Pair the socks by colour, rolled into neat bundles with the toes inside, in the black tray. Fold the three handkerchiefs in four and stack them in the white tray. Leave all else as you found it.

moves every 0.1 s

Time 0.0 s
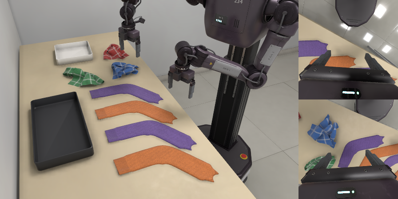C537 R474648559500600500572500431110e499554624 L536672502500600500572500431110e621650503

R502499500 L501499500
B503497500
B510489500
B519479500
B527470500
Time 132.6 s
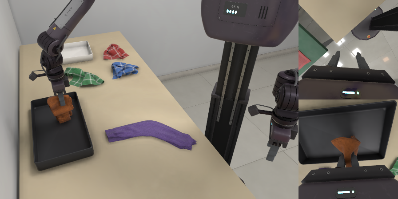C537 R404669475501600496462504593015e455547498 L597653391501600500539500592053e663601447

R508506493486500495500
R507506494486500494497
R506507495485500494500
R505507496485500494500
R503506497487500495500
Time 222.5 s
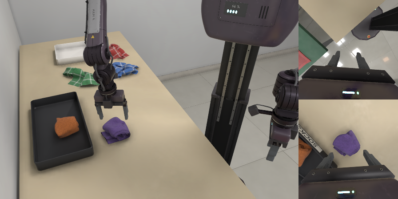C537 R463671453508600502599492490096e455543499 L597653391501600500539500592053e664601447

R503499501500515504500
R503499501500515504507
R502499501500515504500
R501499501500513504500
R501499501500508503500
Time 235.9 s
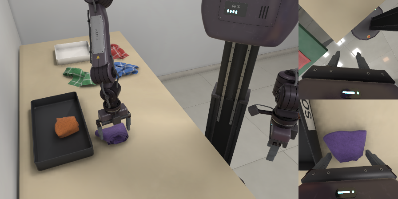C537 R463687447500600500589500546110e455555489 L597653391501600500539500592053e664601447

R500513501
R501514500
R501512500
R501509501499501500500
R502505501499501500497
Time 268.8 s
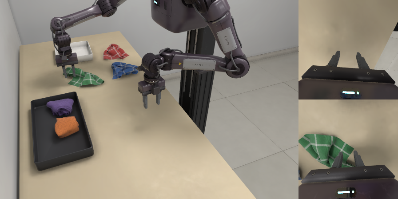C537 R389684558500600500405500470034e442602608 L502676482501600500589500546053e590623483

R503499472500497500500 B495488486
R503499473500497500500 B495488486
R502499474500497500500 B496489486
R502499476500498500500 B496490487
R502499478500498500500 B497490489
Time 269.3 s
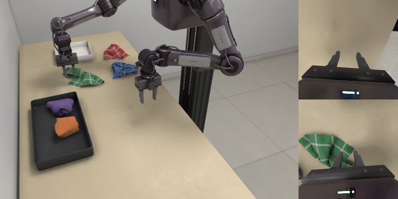C537 R389684558500600500405500470034e442602608 L498676492500600500591500541053e585623487

R503499479500498501500 B497491490
R503499481500498501500 B497492490
R502498483500498500500 B497493491
R502498485 B497493492
R502499486500499500500 B498494493
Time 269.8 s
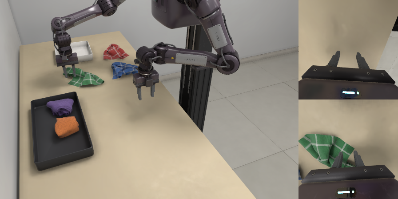C537 R389684558500600500405500470034e443601608 L496676498500600500593500538053e582623490

R501499489500499500500 B498495494
R501499491500499500500 B499496496
R502499493 B499497497
R502499495500499500500 B499498497
R501499497
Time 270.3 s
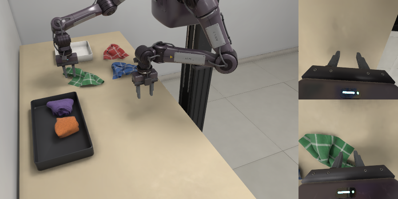C537 R389684558501600500405501470034e443600608 L494676500500600500593500536053e581623492

hold
hold
hold
R501511501500501500500
R500522501500503500500
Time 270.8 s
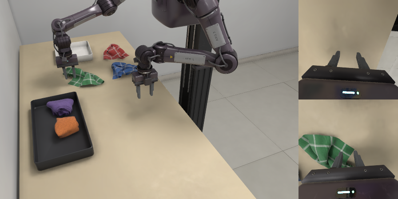C537 R389688558501600500404501471034e443600607 L495676500500600500593500537053e581623492

R500522501500503501500
R499515500500503501500
R501510501
R502507500
R502504500
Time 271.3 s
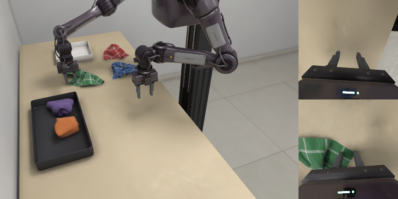C537 R389695558500600500403500474034e443600603 L495676500500600500593500537053e581623492

R501502500
hold
hold
hold
R503501501500500500493
R504501502e499498502
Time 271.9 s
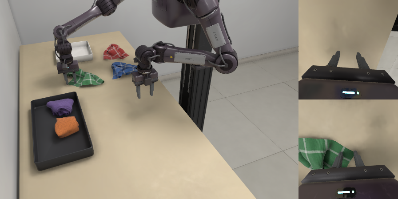C537 R389695558500600500403500475034e442599603 L495676500500600500593500537053e581623492

R505501502e498497501
R505501502500500500504e498498500
R504501502500500500493e499498500
R504501502e499498500
R504501502e499498499
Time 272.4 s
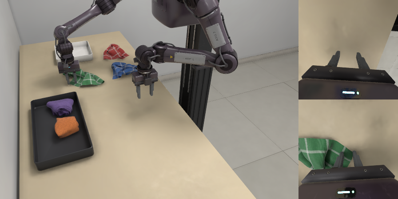C537 R390695558500600500403500474028e441598605 L495676500500600500593500537053e581623492

R504501502500500500504e499499499
R502501501500500500493
hold
hold
hold
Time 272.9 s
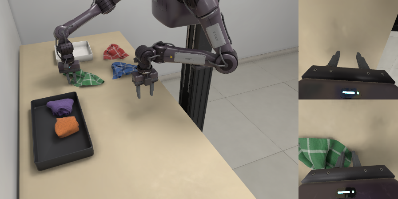C537 R390695558500600500403500474022e441597605 L495676500500600500593500537053e581623492

R503501502
R503501502500500500495
hold
R502501501500500500497
hold
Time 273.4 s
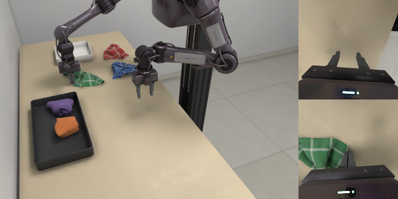C537 R390695558500600500403500474002e441598606 L495676500500600500593500537053e581623492

R502501501500500500497
Re498497496
hold
R502501501500500500504
hold
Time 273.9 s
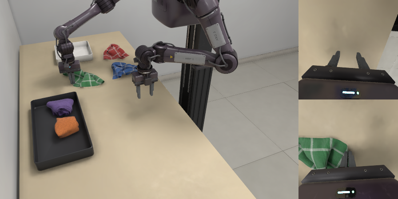C537 R390695558500600500403500474002e441597605 L495676500500600500593500537053e581623492

hold
Re498497496
hold
hold
hold
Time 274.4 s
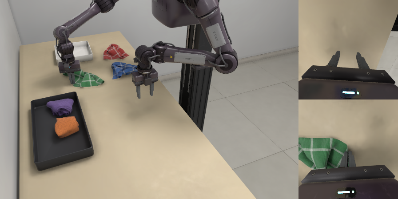C537 R390695558500600500403500474002e440596605 L495676500500600500593500537053e581623492

R504493500500502500500
R506485499500505500500
R506480498500506500500
R507480498500506499500
R507480498500506500500
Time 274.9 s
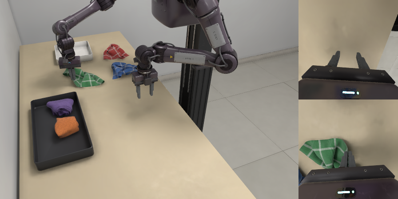C537 R393687557500600500401500484002e439595610 L495676500500600500593500537053e581623492

R506481498500506500500
R504489499
hold
R501499500
hold
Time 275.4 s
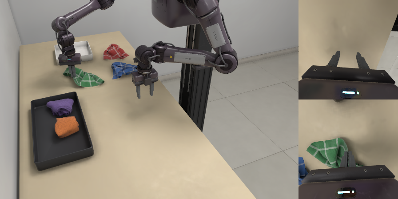C537 R394683557500600500401500488002e439594612 L495676500500600500593500537053e581623492

hold
hold
R501500501
hold
R501500501
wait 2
R504484501500502500500e496492505
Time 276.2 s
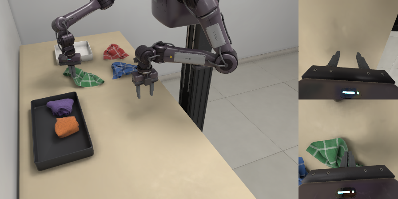C537 R394683557500600500401500488002e439594612 L495676500500600500593500537053e581623492

R507468502500504500500e492483512
R508462502500505500500e491479512
R510463501500505500500e491477509
R510463499500505500500e491474507
R510463498500505500500e490469505
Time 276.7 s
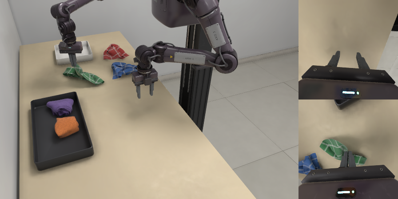C537 R398665557499600500400499496002e434582620 L495676500500600500593500537053e581623492

R510464497500504499500e490465502
R511464498500504499500e492464502
R512463498500505500500e494464502
R512463497500505500500e496466500
R513462496500505499500e497466499
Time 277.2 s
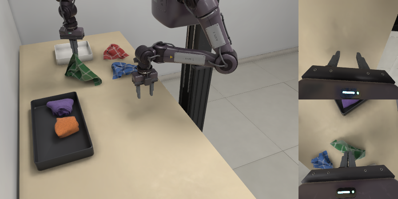C537 R404645556499600500400499505002e431563622 L495676500500600500593500536053e581623492

R513461495500505499500e500463497
R514460493500506500500e501464495 Le498502500
R516458491500506500500e503463494
R517459489500506500500e504464491
R518461489501506500500e506466489
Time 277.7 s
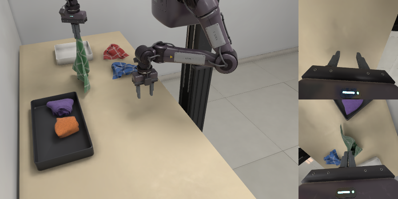C537 R410625552500600500401500515002e432542621 L495676500500600500593500536053e581623492

R517462488500505500500e508466488
R517465486500505500500e510466488
R517469486500506500500e512467487
R518473486500506499500e513470487
R518476486500505499500e513473487
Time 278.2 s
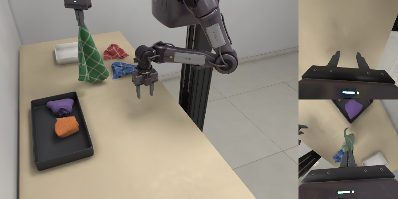C537 R419606545500600500403500526002e438524615 L495676500500600500593500537053e581623492

R517479486500503500500e514474486
R517481486500503500500e516475486
R517482485500503500500e517476486
R517483484500503500500e517477485
R518485483500503500500e517480484
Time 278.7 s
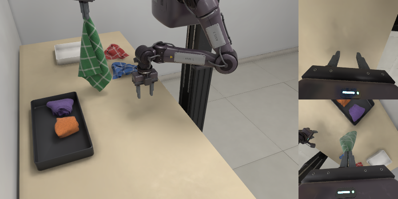C537 R429594535500600500406500533002e447510607 L495676500500600500593500536053e581623492

R518487483499503500500e513487485
R518488482499503500500
R518491481500503500500
R516494483500503500500
R511497489
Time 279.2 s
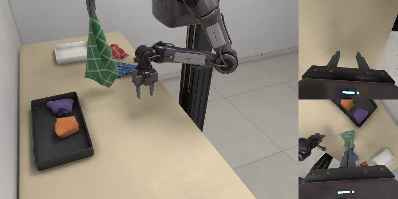C537 R439589525500600500408500539002e452506599 L495676500500600500593500537053e581623492

hold
R501499502
hold
hold
hold
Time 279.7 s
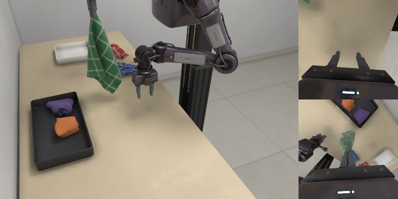C537 R440588524500600500408500539002e452506599 L495676500500600500593500537053e581623492

hold
R500499501
R500499502
hold
hold
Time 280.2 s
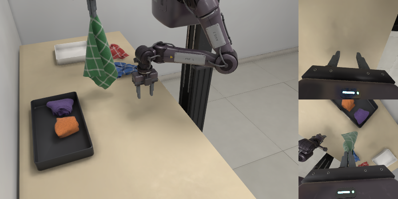C537 R439588524500600500408500539002e452506599 L495676500500600500593500537053e581623492

hold
hold
hold
hold
hold
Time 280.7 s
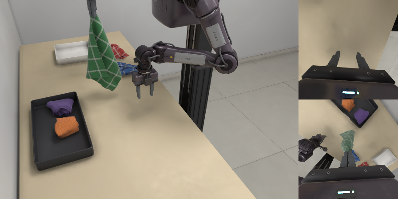C537 R439588524500600500408500539002e452506599 L495676500500600500593500537053e581623492

hold
hold
hold
hold
hold
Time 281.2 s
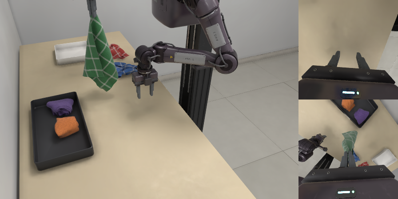C537 R439588524500600500408500539002e452506599 L495676500500600500593500537053e581623492

hold
hold
hold
hold
hold
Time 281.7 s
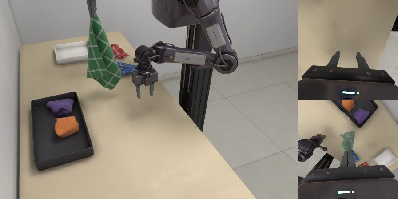C537 R439588524500600500408500539002e452506599 L495676500500600500593500537053e581623492

hold
hold
hold
hold
hold
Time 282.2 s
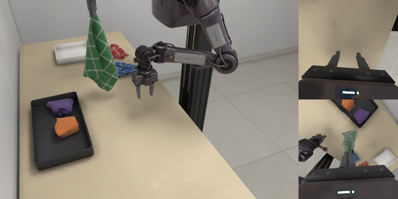C537 R439588524500600500408500539002e452506599 L495676500500600500593500537053e581623492

hold
hold
hold
hold
hold
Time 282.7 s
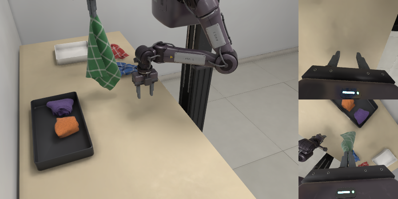C537 R439588524500600500408500539002e452506599 L495676500500600500593500537053e581623492

hold
hold
hold
hold
hold
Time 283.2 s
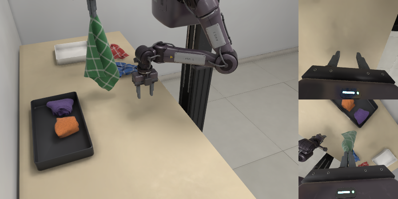C537 R439588524500600500408500539002e452506599 L495676500500600500593500537053e581623492

hold
hold
hold
hold
hold
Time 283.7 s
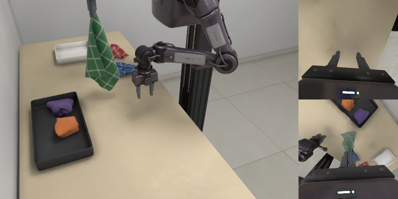C537 R439588524500600500408500539002e452506599 L495676500500600500593500537053e581623492

hold
hold
hold
hold
hold
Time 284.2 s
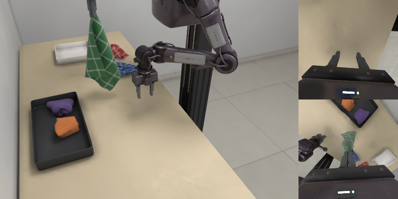C537 R439588524500600500408500539002e452506599 L495676500500600500593500537053e581623492

hold
hold
hold
hold
hold
hold
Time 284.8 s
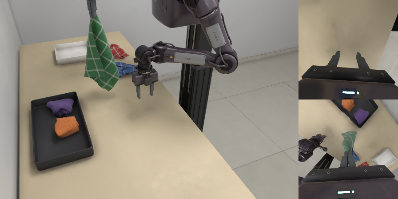C537 R439588524500600500408500539002e452506599 L495676500500600500593500537053e581623492

L499499501499501501500
L495499500498503503500
L488500498496507505500
L480499496494511508500
L472498495491515512500e490501484
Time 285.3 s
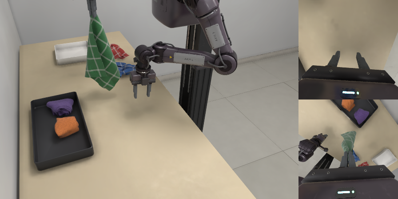C537 R439588524500600500408500539002e452506599 L489676499492600494596509527053e580623489

L467496496488520515500e488500478
L462492496486523517500e487498476
L459489498484526519500e486496476
L458486501481528520500e486495474
L459483504479530521500
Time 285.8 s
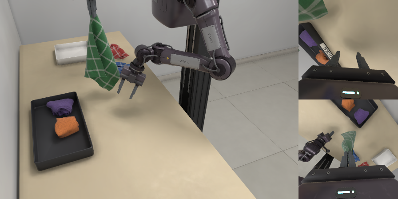C537 R439588524500600500408500539002e452506599 L468672497455587479588540475053e572622475

L462480506478531521500
L468479509477531521500e487487470
L475478512476530521500e486484468
L482478512476529520500e487481470
L490480512476528519500e489479472
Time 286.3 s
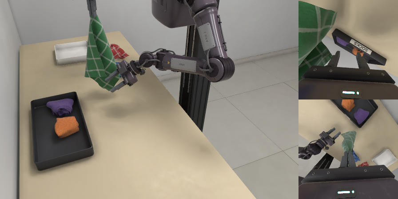C537 R439588524500600500408500539002e452506599 L451661501416552486538540417053e565614458

L497482512477526518500e491479475
L502484511480523517500e492480478
L506487509482520515500e494481481
L509489507483517513500e495482484
L510490506486514511500e496484487
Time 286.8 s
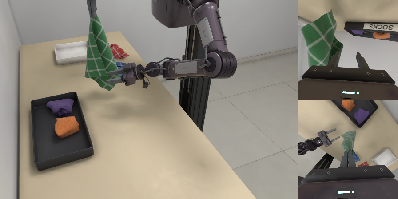C537 R439588524500600500408500539002e452506599 L452653506403523511491508401053e561603447

L510493504490511509500e498487490
L509495503493508507500e499490493
L506496502495505504500
L503498502497503502500
hold
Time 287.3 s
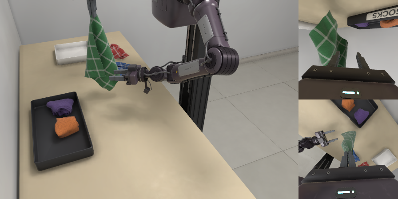C537 R439588524500600500408500539002e452505599 L456650507403515521478494403053e561598443

hold
hold
hold
hold
L500499503
hold
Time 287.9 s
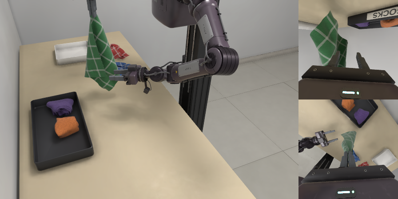C537 R439588524500600500408500539002e452505599 L456650507404514522477493403053e561598444

hold
hold
L492501505500500500496
L485503508500500500493
L483504508
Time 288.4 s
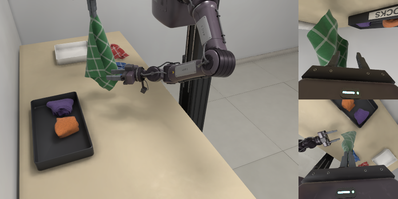C537 R439588524500600500408500539002e452505599 L452652509403514522477493403050e559601445

L485504507
L487503505500499500495
L489502505
L491501504500500500493
L492500503
